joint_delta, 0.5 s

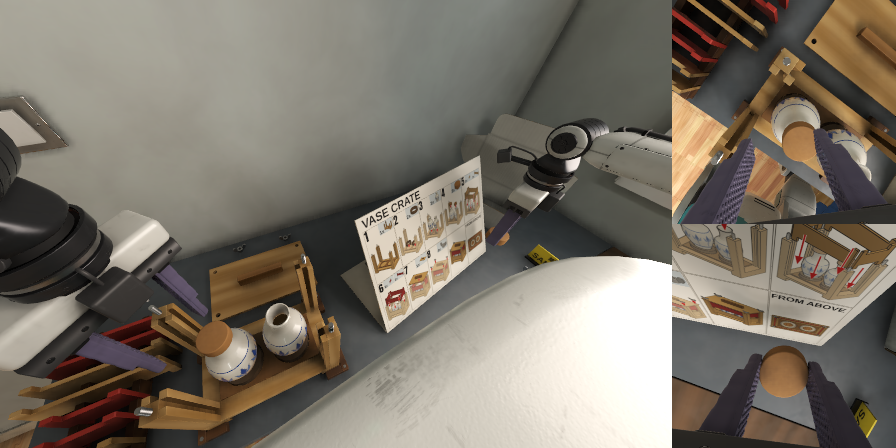R joints 97 110 -102 104 86 -85 -14, 258 -593 132, 0 -1 -100, 14 -99 1, 46. L joints 109 34 -93 123 -72 88 -53, 331 96 259, 0 -1 -100, 62 -78 1, 62. Torso joints 389. Base. Head -30 47. Camera 139 -40 578, 59 -34 -73, -50 -87 0

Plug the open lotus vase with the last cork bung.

R510468527704513451733490 L518725504542509571330500 B500500500
